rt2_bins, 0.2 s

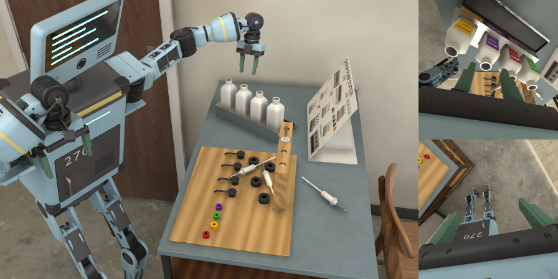R 318 -181 433, 0 0 -100, 0 -100 0, 110. L 161 781 243, 9 -29 -95, 96 29 0, 46. Base. Camera 1218 -591 1172, -55 58 -60, 74 67 -4

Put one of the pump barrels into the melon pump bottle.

0 128 128 128 128 128 128 0 128 128 128 128 128 128 147 128 128 128
